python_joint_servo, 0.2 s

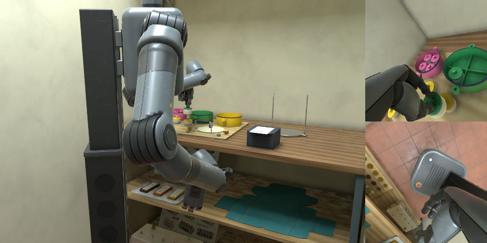R joints -15 45 -51 106 -128 43 -45, 189 -6 752, 14 92 -36, -29 -31 -91, 35, tips 17 21 124, 26 72 125, 6 73 124, -15 73 121. L joints -22 33 28 113 3 -105 86, 260 641 970, 0 -1 -100, 36 -93 1, 0, tips 15 -34 124, 24 -58 125, 6 -44 68, -13 -40 60. Torso joints 747. Base. Camera -8 -1023 1244, 14 97 -21, 99 -15 -1
right.servo_j([-0.253, 0.788, -0.892, 1.856, -2.227, 0.743, -0.782])
right.gripper.move(0.035)
right.move_thumb(0.017, 0.021, 0.124)
right.move_index(0.026, 0.072, 0.125)
right.move_middle(0.006, 0.073, 0.124)
right.move_ring(-0.015, 0.073, 0.121)
left.servo_j([-0.381, 0.577, 0.496, 1.975, 0.057, -1.837, 1.505])
left.gripper.move(0.000)
left.move_thumb(0.015, -0.034, 0.124)
left.move_index(0.024, -0.058, 0.125)
left.move_middle(0.006, -0.044, 0.068)
left.move_ring(-0.013, -0.040, 0.060)
torso.move(0.747)
base.move(0.000, 0.000, 0.000)

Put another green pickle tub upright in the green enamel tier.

right.servo_j([-0.255, 0.791, -0.892, 1.860, -2.226, 0.742, -0.782])
left.servo_j([-0.262, 0.667, 0.471, 1.804, 0.084, -1.801, 1.494])
left.move_thumb(0.018, -0.040, 0.122)
left.move_index(0.024, -0.052, 0.123)
left.move_middle(0.006, -0.044, 0.066)
left.move_ring(-0.013, -0.041, 0.059)
